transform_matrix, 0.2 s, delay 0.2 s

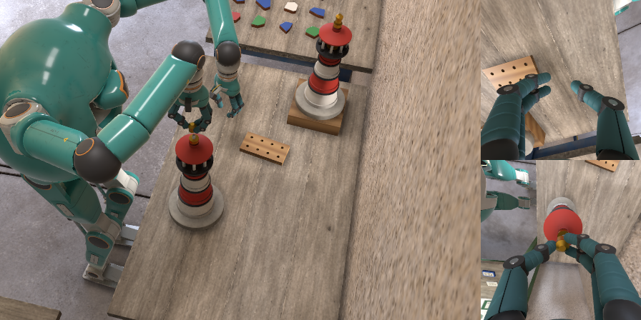R 407 -97 401, 0 0 -100, 98 18 0, 10, tips 0 -15 144, 12 13 146, -12 13 146. L 428 202 133, 0 -1 -100, -89 45 -1, 30, tips 0 24 146, 12 -23 146, -12 -23 146. Base. Camera 683 -942 1504, -10 57 -82, 97 23 4
right matrix: -0.176 0.984 0.003 0.407 0.984 0.176 -0.004 -0.097 -0.004 0.003 -1.000 0.401; gripper: 0.010; thumb: 0.000 -0.015 0.144; index: 0.012 0.013 0.146; middle: -0.012 0.013 0.146
left matrix: -0.452 -0.892 0.000 0.428 -0.892 0.452 -0.014 0.202 0.012 -0.006 -1.000 0.133; gripper: 0.030; thumb: 0.000 0.024 0.146; index: 0.012 -0.023 0.146; middle: -0.012 -0.023 0.146
base: 0.000 0.000 0.000

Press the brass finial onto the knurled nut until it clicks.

right matrix: -0.176 0.984 0.034 0.411 0.984 0.177 -0.009 -0.101 -0.015 0.032 -0.999 0.393; gripper: 0.000; thumb: 0.000 0.014 0.128; index: 0.012 -0.010 0.135; middle: -0.012 -0.010 0.134
left matrix: -0.452 -0.892 0.000 0.428 -0.892 0.452 -0.014 0.202 0.013 -0.006 -1.000 0.133; thumb: 0.000 0.024 0.145; middle: -0.012 -0.023 0.147
